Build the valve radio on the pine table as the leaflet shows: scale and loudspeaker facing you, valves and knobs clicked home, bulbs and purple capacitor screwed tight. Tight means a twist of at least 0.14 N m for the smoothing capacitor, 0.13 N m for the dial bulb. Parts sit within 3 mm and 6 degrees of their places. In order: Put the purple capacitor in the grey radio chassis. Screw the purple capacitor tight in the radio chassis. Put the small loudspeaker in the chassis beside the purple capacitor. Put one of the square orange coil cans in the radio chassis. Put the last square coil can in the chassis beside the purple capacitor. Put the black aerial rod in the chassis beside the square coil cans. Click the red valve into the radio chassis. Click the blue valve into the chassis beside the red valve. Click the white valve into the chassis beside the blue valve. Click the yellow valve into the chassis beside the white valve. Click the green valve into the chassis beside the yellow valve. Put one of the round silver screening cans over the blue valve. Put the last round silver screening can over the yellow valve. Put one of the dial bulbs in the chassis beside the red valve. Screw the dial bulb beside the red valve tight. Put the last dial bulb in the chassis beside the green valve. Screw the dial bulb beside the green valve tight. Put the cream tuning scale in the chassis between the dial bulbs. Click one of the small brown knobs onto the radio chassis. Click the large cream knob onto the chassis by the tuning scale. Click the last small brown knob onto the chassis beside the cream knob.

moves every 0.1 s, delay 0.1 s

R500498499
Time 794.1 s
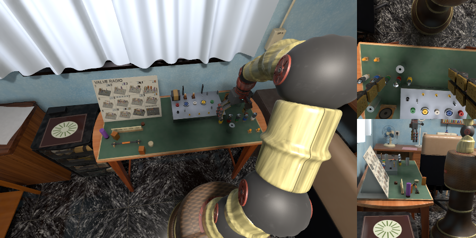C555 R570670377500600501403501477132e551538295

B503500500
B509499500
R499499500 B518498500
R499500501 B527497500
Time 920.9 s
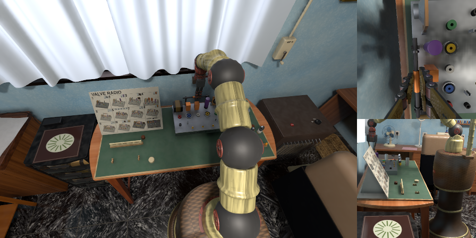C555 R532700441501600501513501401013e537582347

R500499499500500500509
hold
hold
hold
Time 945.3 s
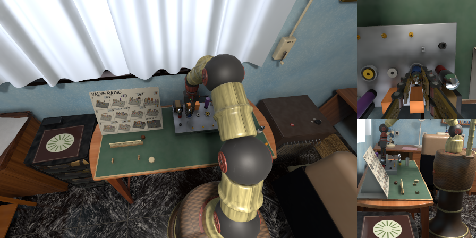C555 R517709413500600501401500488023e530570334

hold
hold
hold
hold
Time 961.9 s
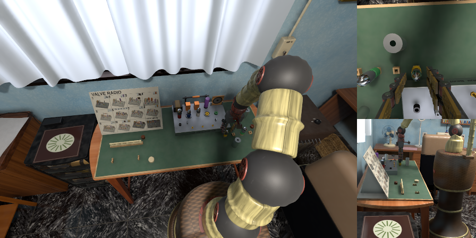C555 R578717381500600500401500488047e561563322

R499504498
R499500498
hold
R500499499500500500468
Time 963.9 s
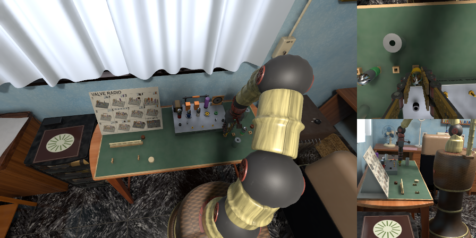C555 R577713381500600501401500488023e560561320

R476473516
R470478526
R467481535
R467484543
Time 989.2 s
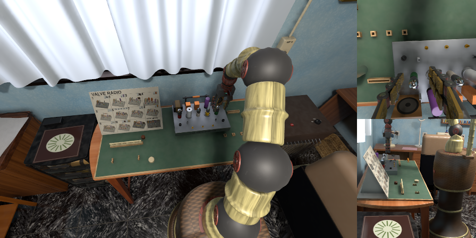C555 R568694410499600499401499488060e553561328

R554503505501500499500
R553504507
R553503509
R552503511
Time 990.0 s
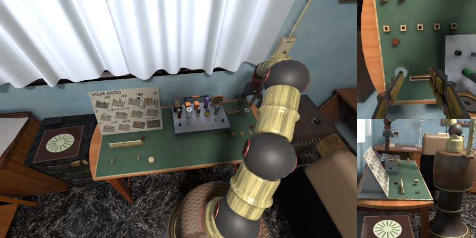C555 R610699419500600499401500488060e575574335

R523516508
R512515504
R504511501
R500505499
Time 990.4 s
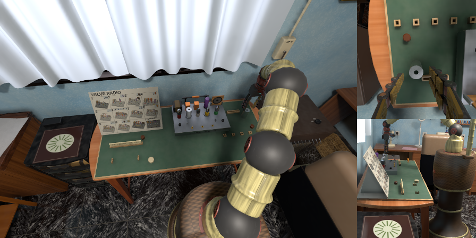C555 R619706421500600499401500488060e581584339

hold
hold
hold
R499499499
hold
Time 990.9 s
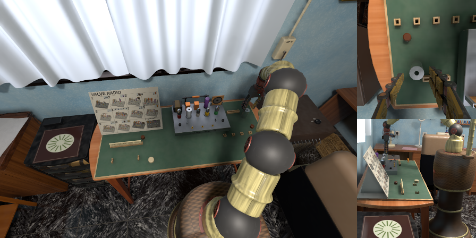C555 R619707422500600500401500488060e581584339

R498498499
R498498498
R498498498
hold
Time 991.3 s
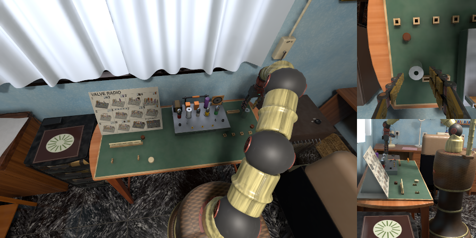C555 R619708422500600500401500488060e581584339

hold
R500506498
R500515497
R500518497
R500513499501500500500
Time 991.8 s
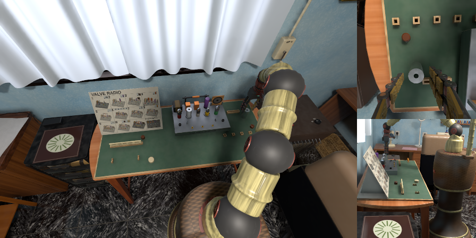C555 R619712421500600499401500488060e581586340

R500506499
hold
R499498498
R499498499500500500468
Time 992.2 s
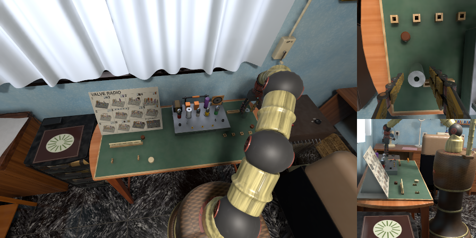C555 R619715421500600500401500488060e582588341

R499498499
hold
hold
hold
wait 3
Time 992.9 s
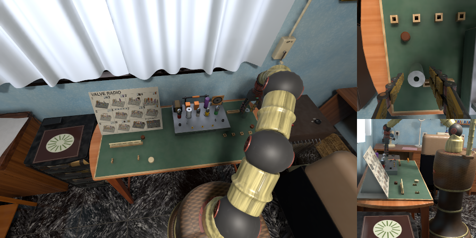C555 R619715421500600500401500488060e582588341

hold
hold
hold
hold
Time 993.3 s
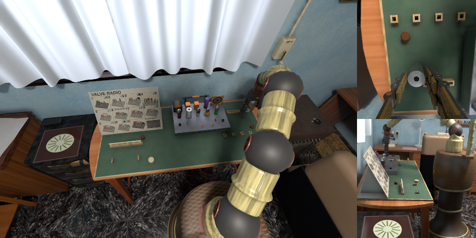C555 R619715421500600500401500488039e582588341

hold
hold
hold
hold
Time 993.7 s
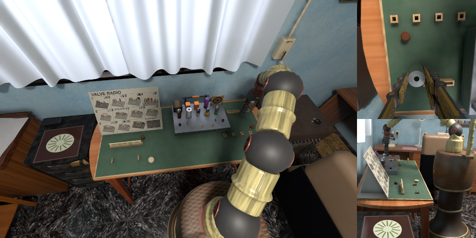C555 R619715421500600500401500488036e582588341

hold
hold
R500497498
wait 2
R499498499
hold
R499496499
R498489499
R496481498
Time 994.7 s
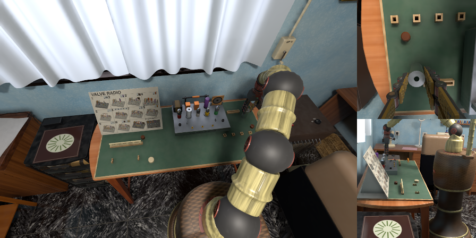C555 R619715421500600500401500488036e582588341

R489474498
R481471496
R470473494
R461476490
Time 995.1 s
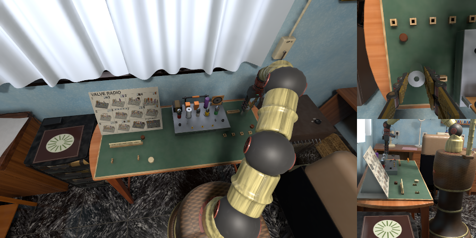C555 R615706421500600501401500488036e579581338

R455479485
R454479481
R454480477
R455480475
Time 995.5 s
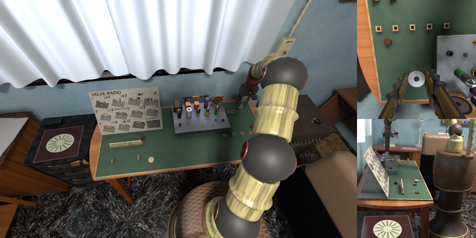C555 R599698416501600501401501488036e569570332

R454480475
R453480477
R451480483
R450480491
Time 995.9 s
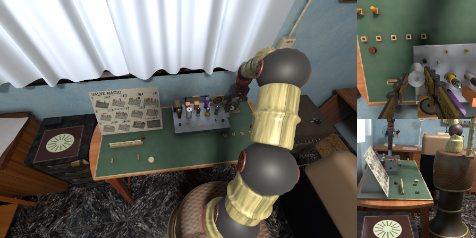C555 R580690406501600501401501488036e559559323

R451480504
R453482515
R459489524
R466497528
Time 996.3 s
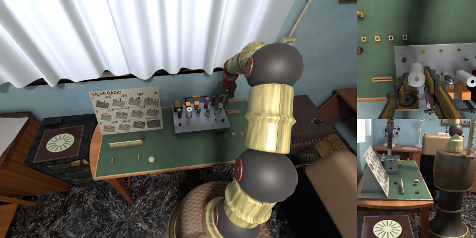C555 R561683407501600500401501488036e550554321

R477506524
R486514516
R494526506
R498533501501500501500
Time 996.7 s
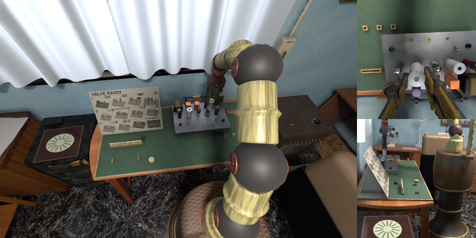C555 R550685416500600499401500488036e546560327

R500531499
R501522499
R500510499
hold
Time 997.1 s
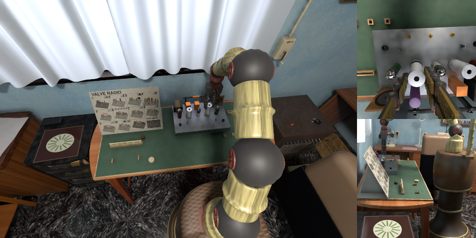C555 R550697417499600500401499488036e546566332

hold
hold
R499500498500500496500
R497502498500500494500
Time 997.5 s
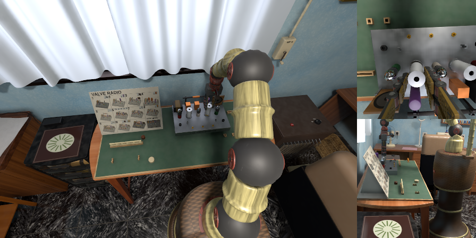C555 R550698417499600500401499488036e546566333

R497503499500500495500
R498503499
R498501498
R498499498
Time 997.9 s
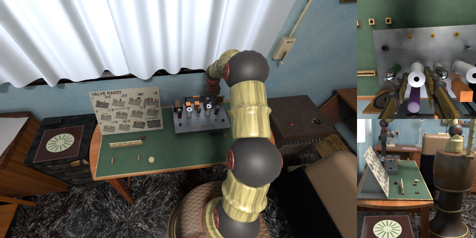C555 R549700417505600500401505488036e544567333

R499498499500500502500
R501499499500500504500
R503501499500500505500
R504503499499500504500
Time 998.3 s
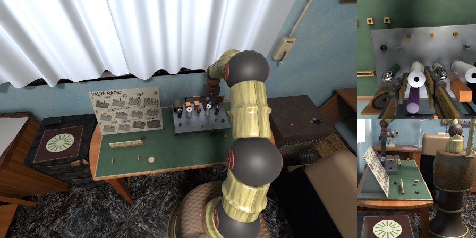C555 R549700417503600501401503488036e545567333

R503505499
R501507499
R500506498
hold
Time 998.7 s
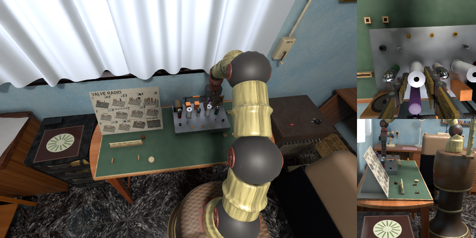C555 R550701418499600500401499488036e546568335

hold
R500498498
R500491498
R500489498
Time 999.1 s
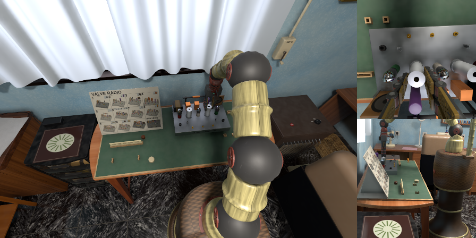C555 R550701418500600500401499488036e546568335

hold
hold
R499498498
hold
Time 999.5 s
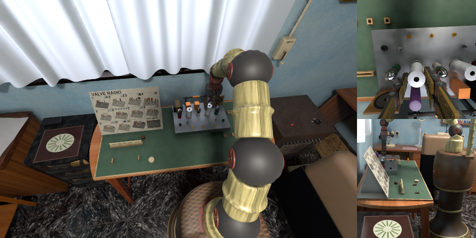C555 R550699417500600500401500488036e546566333

hold
R499502499503500495500
R497505499506500491500
R496505499505500492500
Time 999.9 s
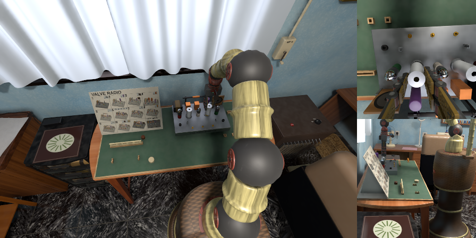C555 R549700417504600502401504488036e545566333

R497503500
R499501499
R499501499500500501500
R500501499500500503500
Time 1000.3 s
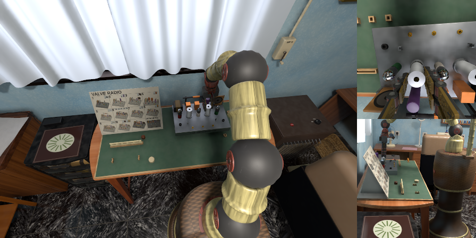C555 R549701418509599506401509488036e543566332

R501502499500500505500
R502503499500500505500
R502505500500500504500
R501508500
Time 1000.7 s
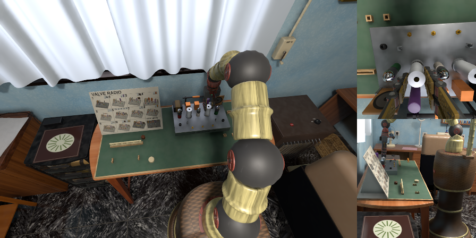C555 R549701418503600505401504488036e544566333

R501510500
R500511499500500500500
hold
hold
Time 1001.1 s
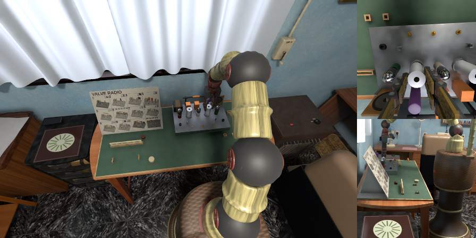C555 R549702419502600505401503488036e545567335

hold
R500498499
R500491499
R500489499
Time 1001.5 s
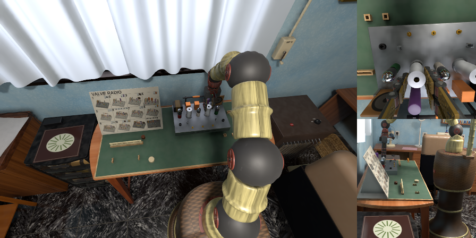C555 R549702418502600505401503488036e545567334

hold
hold
hold
hold
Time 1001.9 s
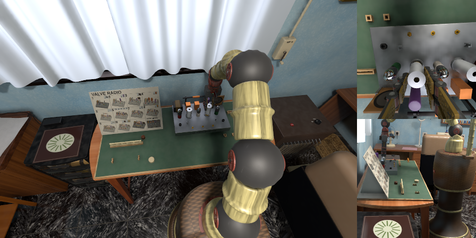C555 R549700418502600505401503488036e545565332

hold
hold
R501498499
hold
hold
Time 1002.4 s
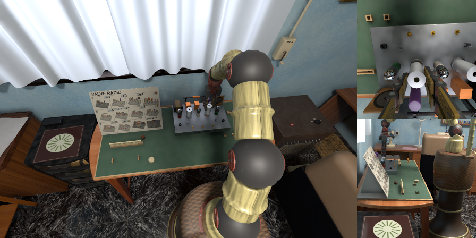C555 R550700418502600505401503488036e545565332

hold
R499501499499500497500
R498504500498500496500
R498506500498500497500
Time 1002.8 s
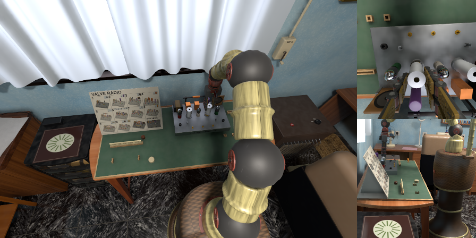C555 R550700418503600504401503488036e545566332

R499504499
R498502498
R497502497
R498503498500500502500
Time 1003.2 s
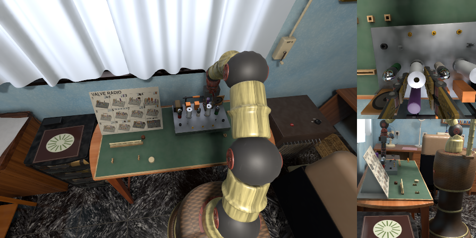C555 R549702418506600503401506488036e544567334

R501501500500500504500
R503500499499500505500
R503501499500500504500
R502503499500500502500
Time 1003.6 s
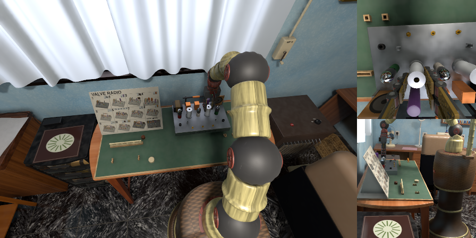C555 R549703418501600502401501488036e545568334

R500505498
hold
R500500499
R500500499
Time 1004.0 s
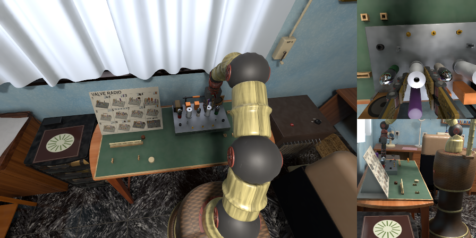C555 R550705418500600502401500488036e546569335

hold
R500500499500500500510
hold
hold
hold
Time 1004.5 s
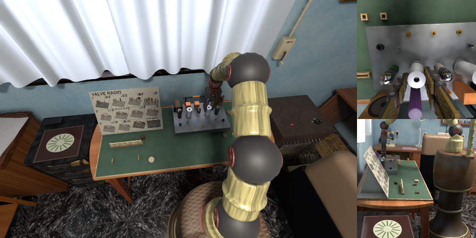C555 R550705418499600502401499488036e546569336

hold
hold
hold
hold
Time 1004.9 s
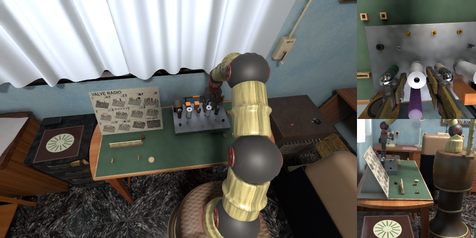C555 R550706418499600501401500488046e546570335

hold
hold
R499490499
R500480499
R502469498500499500500
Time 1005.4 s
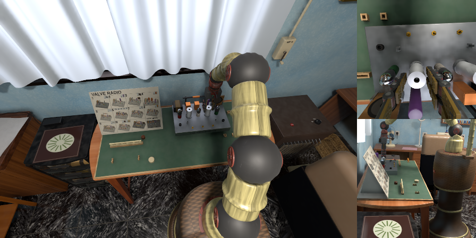C555 R550705418499600501401500488046e546569335

R505466494500498500500
R511471490500495500500
R518482484500492500491
R528495478499487500500
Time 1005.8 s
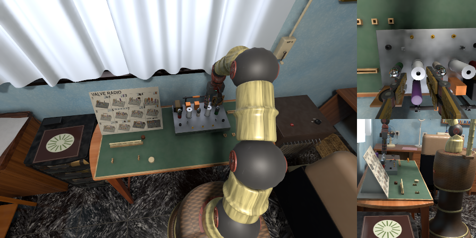C555 R552693416499600502401500484046e547562329

R536504473499483500500
R541509469500482499500
R542509468500481499500
R541509467500481499500
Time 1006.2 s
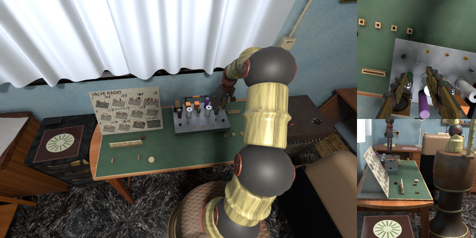C555 R566694406499600502407500463043e553559324

R541510467500481499500
R541510467500481499500
R542510467499480499500
R542509468499480499500
